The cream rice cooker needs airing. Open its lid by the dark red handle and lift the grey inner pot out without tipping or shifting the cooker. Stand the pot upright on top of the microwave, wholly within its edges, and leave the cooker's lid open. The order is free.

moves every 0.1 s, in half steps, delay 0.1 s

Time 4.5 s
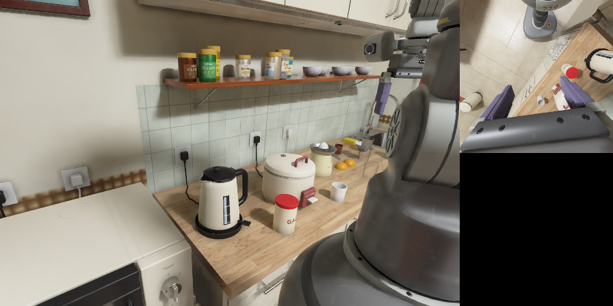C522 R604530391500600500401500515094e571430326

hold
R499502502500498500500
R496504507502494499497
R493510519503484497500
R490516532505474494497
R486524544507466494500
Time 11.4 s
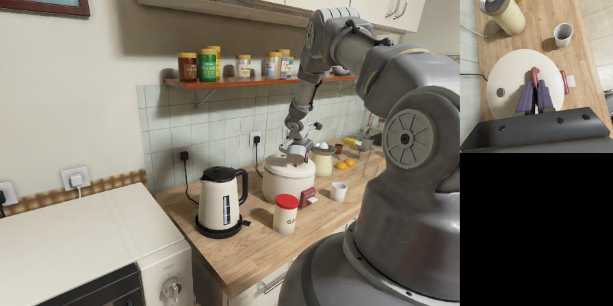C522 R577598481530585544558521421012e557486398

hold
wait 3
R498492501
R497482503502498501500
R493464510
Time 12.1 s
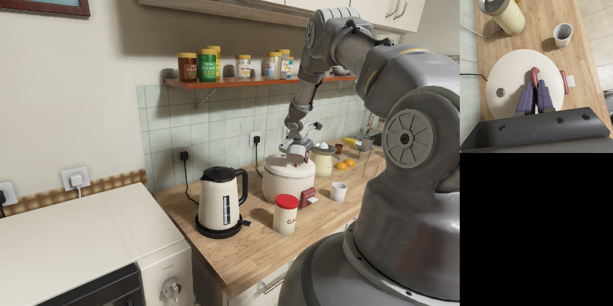C522 R577598481530585544558520421012e557486398

R486446517506498505500
R479430527508498506500
R473422535510498507500
R467422543510498505500
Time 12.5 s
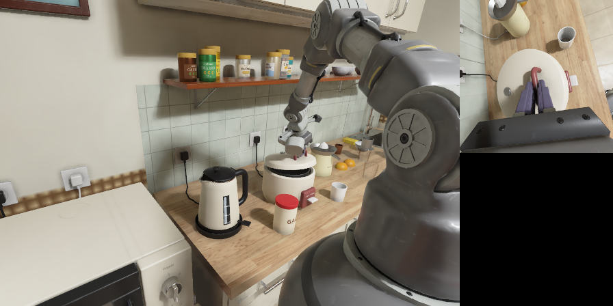C522 R576591483529584545557523421012e559482396

R462424550510498505500
R458430556510498507500
R453436561510498507500
R450444566510496507500
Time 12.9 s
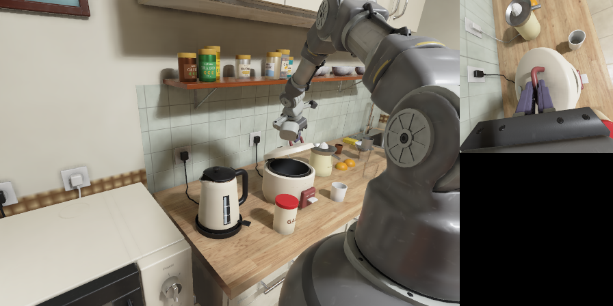C522 R570577492526583549556529422012e561479395

R448452571510496507500
R444460572510496507500
R442468575510496507500
R441474577510496507500
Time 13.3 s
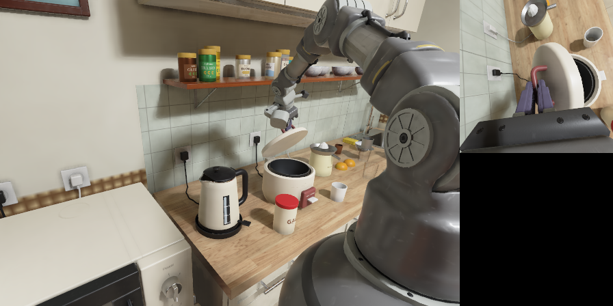C522 R562568503524581554555534424012e561482396

R441482577509496508500
R444490572509496508500
R452496564509496508500
R462500548
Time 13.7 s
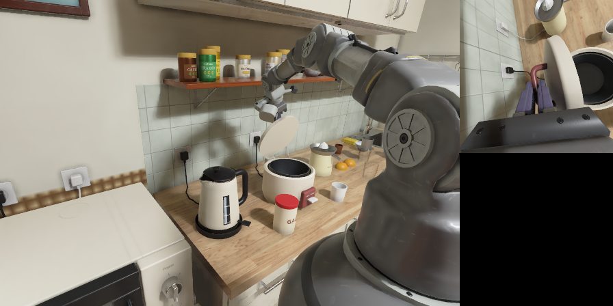C522 R552565515521580557553539425012e557495401

R474502532506496505510
R485502519505496503508
R492502509502496501500
hold
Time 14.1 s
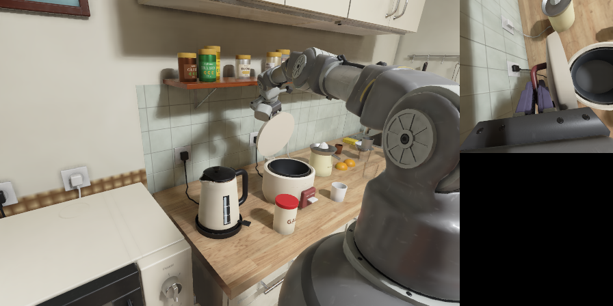C522 R549565520519578559553542426012e554507403

hold
hold
hold
hold
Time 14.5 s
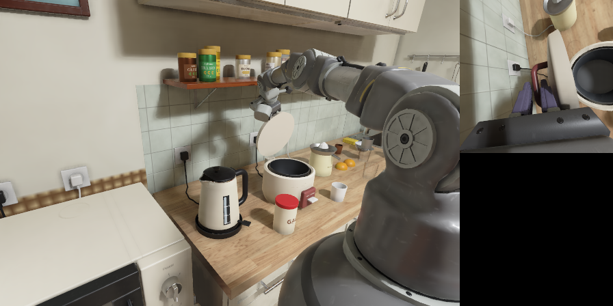C522 R548565521518578559554543427020e554508403

hold
R498488492
R495476483
R490458472
R487448462
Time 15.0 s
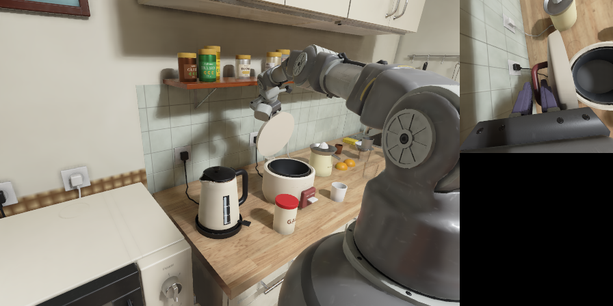C522 R548564520518578559554543427020e554504403

R485442456
R488442451
R494444441
R509450429494500502500
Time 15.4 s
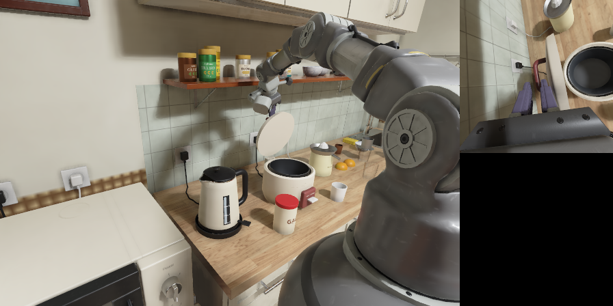C522 R545555513518578560554543428020e555488398

R539470420485498504500
R569498416473496506500
R589536420463494509500
R591568426459492510500
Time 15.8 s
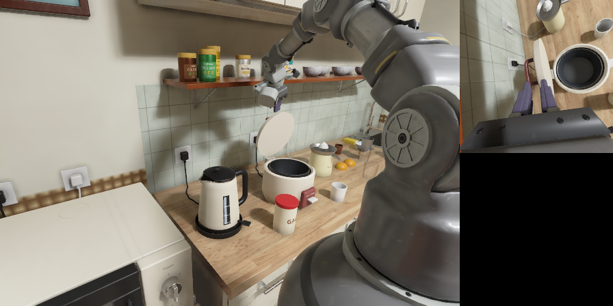C522 R550549500516582555554539426020e560472391

R579596436459492510500
R567614443461494509500
R558624450463494509500
R554628455463494510500
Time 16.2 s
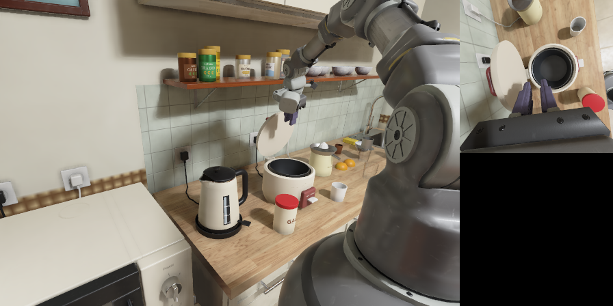C522 R564563489510593536556524421020e574474392

R552628456465494510500
R552626456467496509500
R548618457469496507500
R543608461473496506500
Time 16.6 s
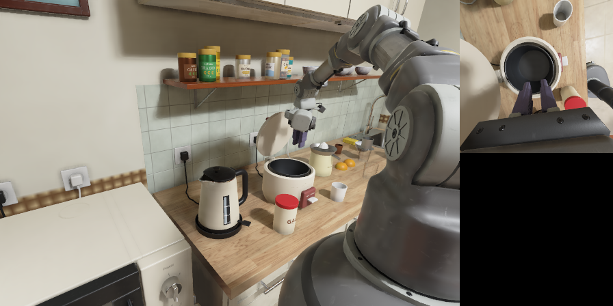C522 R574585481504599516558511419020e583489397

R535584469478496504500
R523558479485498504500
R512528490492498502500
R505512494
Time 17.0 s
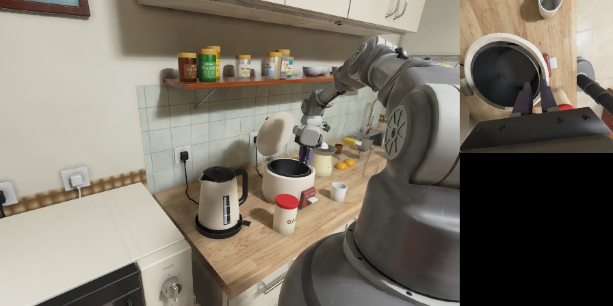C522 R580601476500600501559501419020e587503400

hold
hold
hold
R500506500
R500514500
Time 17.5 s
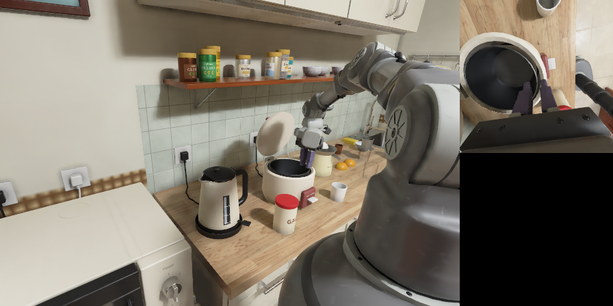C522 R581602475500600500560500420020e587504401

R499530498
R499540498
R499544498
R500542500
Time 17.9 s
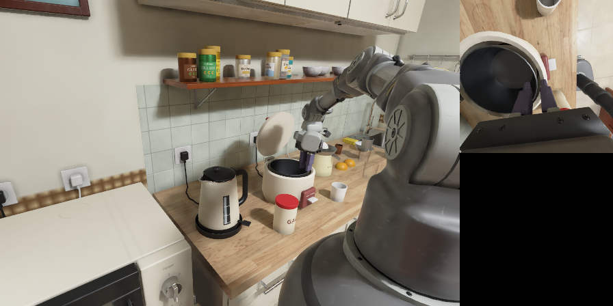C522 R581607475500600500560500420020e587507401

R500534500
R500526500
R500514500
hold
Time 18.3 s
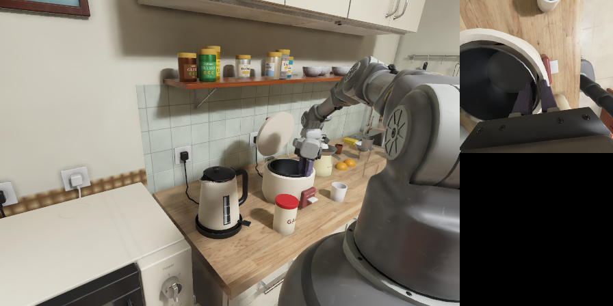C522 R581613475500600500560500420020e586512402

R499506498
hold
hold
R499504498
R499502498500500500480
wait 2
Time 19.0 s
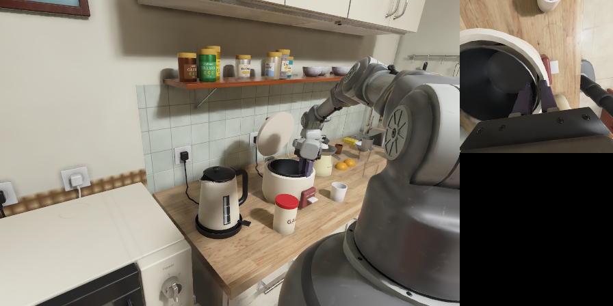C522 R581613475500600500560500420020e586512402

hold
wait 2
R498500501
R498492501501500502500
R498482501503500503500
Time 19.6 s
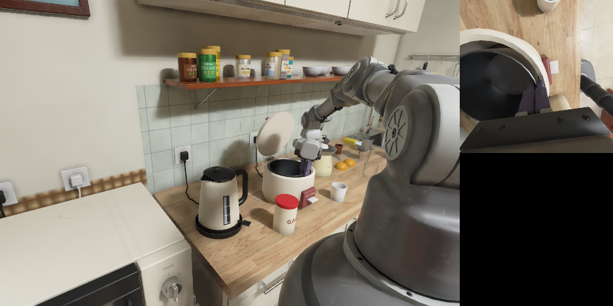C522 R581613475500600500560500420006e586512402

R500466500506500505500
R502452499507500504500
R501436498507500504500
R501426498506500505500
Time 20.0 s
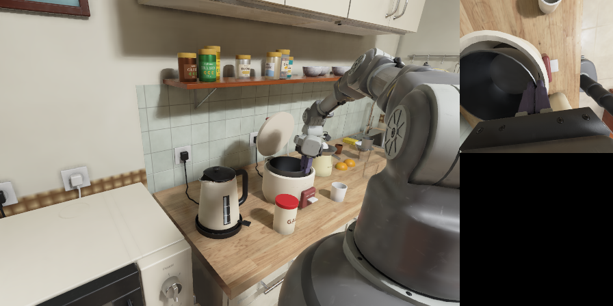C522 R581608475498600503560503420006e588508401

R503418495506500505500
R506416492506500507500
R511416487508500506500
R509418481508500506500
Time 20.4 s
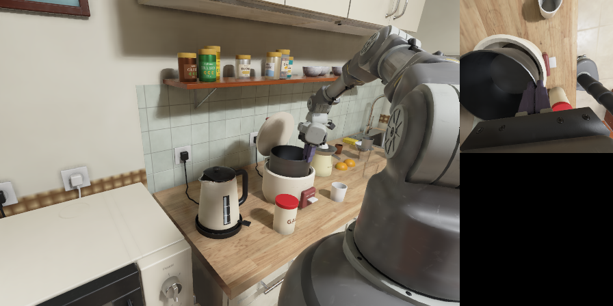C522 R581594474496600506560508420006e591496398

R511414468
R510412455503500503500
R512410447
R510418447
